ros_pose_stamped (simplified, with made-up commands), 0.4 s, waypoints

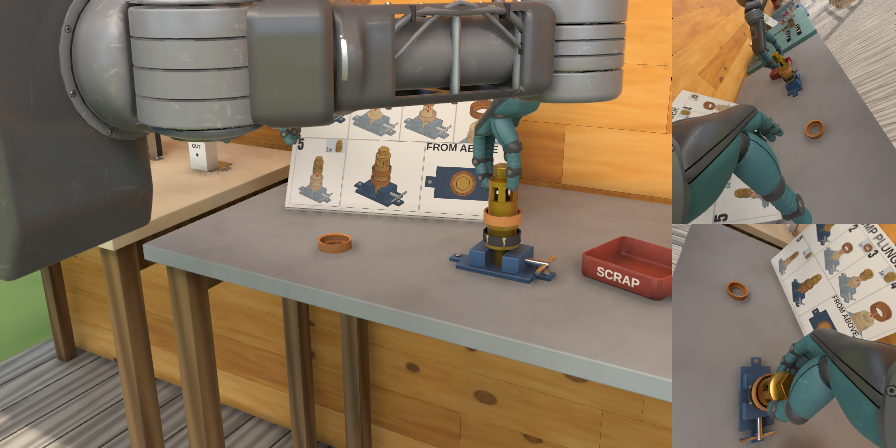R 648 -239 139, -13 -21 -97, 54 80 -25, 36, tips 16 22 124, 24 73 125, 7 73 125, -10 44 55. L 613 191 171, 0 -1 -100, -29 96 -1, 96, tips 15 12 123, 21 -106 124, 4 -106 125, -13 -107 122. Base. Camera -390 -657 483, 77 53 -34, 56 -83 -4
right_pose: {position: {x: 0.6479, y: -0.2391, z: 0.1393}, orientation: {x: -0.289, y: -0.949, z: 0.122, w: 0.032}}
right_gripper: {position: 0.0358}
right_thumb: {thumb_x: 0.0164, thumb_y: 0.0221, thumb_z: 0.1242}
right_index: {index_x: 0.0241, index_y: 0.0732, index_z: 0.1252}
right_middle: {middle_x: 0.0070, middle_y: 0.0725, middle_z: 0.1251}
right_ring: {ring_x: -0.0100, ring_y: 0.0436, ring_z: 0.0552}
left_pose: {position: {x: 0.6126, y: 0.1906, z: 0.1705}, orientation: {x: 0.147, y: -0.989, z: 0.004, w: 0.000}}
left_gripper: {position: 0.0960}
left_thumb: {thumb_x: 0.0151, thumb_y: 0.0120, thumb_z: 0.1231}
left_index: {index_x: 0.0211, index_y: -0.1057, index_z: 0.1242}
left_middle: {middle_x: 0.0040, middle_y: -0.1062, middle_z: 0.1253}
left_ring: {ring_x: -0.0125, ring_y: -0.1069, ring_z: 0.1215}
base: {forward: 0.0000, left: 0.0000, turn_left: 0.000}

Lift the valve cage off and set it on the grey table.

right_pose: {position: {x: 0.6503, y: -0.2411, z: 0.1400}, orientation: {x: 0.155, y: -0.979, z: 0.127, w: -0.025}}
right_gripper: {position: 0.0202}
right_thumb: {thumb_x: 0.0141, thumb_y: 0.0460, thumb_z: 0.1177}
right_index: {index_x: 0.0232, index_y: 0.0610, index_z: 0.1232}
right_middle: {middle_x: 0.0060, middle_y: 0.0624, middle_z: 0.1220}
right_ring: {ring_x: -0.0100, ring_y: 0.0430, ring_z: 0.0553}
left_pose: {position: {x: 0.6137, y: 0.1903, z: 0.1696}, orientation: {x: 0.147, y: -0.989, z: 0.004, w: 0.000}}
base: {forward: 0.0001, left: 0.0000, turn_left: 0.000}
